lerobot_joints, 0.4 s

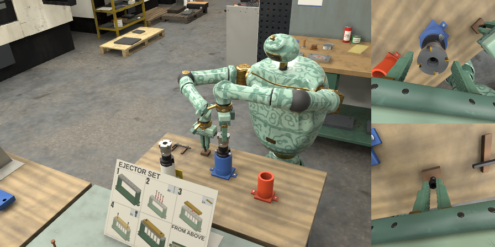R joints 104 43 -99 112 -121 99 22, 468 -177 49, 0 0 -100, 28 -96 0, 13. L joints 124 5 -98 73 -103 111 -13, 520 -12 217, 2 1 -100, -70 -72 -2, 74. Torso joints 260. Base. Camera 1471 814 1035, -57 -64 -52, -72 69 -6
{"right_j1.pos": 103.8, "right_j2.pos": 42.6, "right_j3.pos": -99.2, "right_j4.pos": 111.8, "right_j5.pos": -121.5, "right_j6.pos": 99.3, "right_j7.pos": 22.3, "right_grip.pos": 12, "left_j1.pos": 124.1, "left_j2.pos": 5.2, "left_j3.pos": -98.1, "left_j4.pos": 73.5, "left_j5.pos": -103.4, "left_j6.pos": 111.2, "left_j7.pos": -13.3, "left_grip.pos": 67, "t1.pos": 260.3, "forward.pos": 0.0, "left.pos": 0.0, "turn_left.pos": 0.0}

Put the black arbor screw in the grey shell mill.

{"right_j1.pos": 111.3, "right_j2.pos": 42.2, "right_j3.pos": -95.3, "right_j4.pos": 111.2, "right_j5.pos": -117.1, "right_j6.pos": 107.8, "right_j7.pos": 26.2, "right_grip.pos": 0, "left_j1.pos": 129.4, "left_j2.pos": 7.7, "left_j3.pos": -98.3, "left_j4.pos": 72.8, "left_j5.pos": -101.6, "left_j6.pos": 115.8, "left_j7.pos": -18.5, "left_grip.pos": 67, "t1.pos": 260.4, "forward.pos": -0.1, "left.pos": 0.0, "turn_left.pos": 0.0}
